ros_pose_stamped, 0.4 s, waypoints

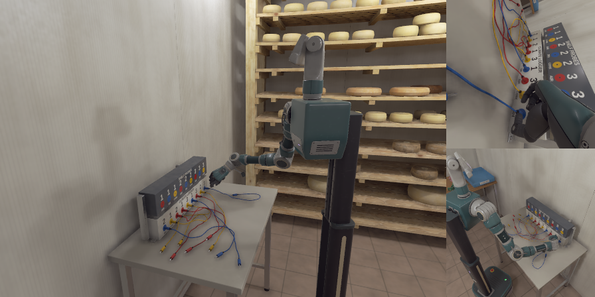R 466 -513 60, 49 -30 -82, 60 80 6, 13, tips 17 27 106, 17 67 108, 6 43 74, -10 40 66, -22 39 60. Base. Camera 411 1027 733, -1 -96 -27, -100 1 -2
pose: {position: {x: 0.4661, y: -0.5132, z: 0.0599}, orientation: {x: 0.311, y: 0.902, z: -0.066, w: 0.292}}
gripper: {position: 0.0130}
thumb: {thumb_x: 0.0173, thumb_y: 0.0270, thumb_z: 0.1061}
index: {index_x: 0.0174, index_y: 0.0670, index_z: 0.1077}
middle: {middle_x: 0.0062, middle_y: 0.0430, middle_z: 0.0745}
ring: {ring_x: -0.0095, ring_y: 0.0398, ring_z: 0.0660}
little: {little_x: -0.0216, little_y: 0.0391, little_z: 0.0596}
base: {forward: 0.0000, left: 0.0000, turn_left: 0.000}

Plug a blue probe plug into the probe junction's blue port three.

pose: {position: {x: 0.4347, y: -0.5043, z: 0.0680}, orientation: {x: 0.500, y: 0.842, z: -0.059, w: 0.192}}
thumb: {thumb_x: 0.0172, thumb_y: 0.0270, thumb_z: 0.1061}
index: {index_x: 0.0174, index_y: 0.0667, index_z: 0.1077}
middle: {middle_x: 0.0062, middle_y: 0.0431, middle_z: 0.0738}
ring: {ring_x: -0.0095, ring_y: 0.0399, ring_z: 0.0661}
little: {little_x: -0.0215, little_y: 0.0391, little_z: 0.0597}
